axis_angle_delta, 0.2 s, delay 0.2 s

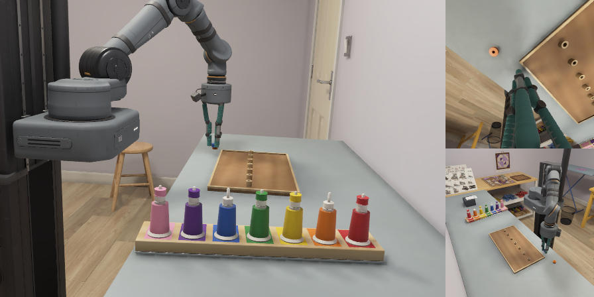R 335 466 42, 1 0 -100, 100 0 1, 18. Base. Camera 431 -924 335, -5 97 -22, 100 6 5

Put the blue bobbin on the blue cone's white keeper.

position: 0.7 -6.1 7.4; rotation: 0.01 0.01 -1.00 12.4; gripper: 1.3
base: 0.0 0.0 0.0
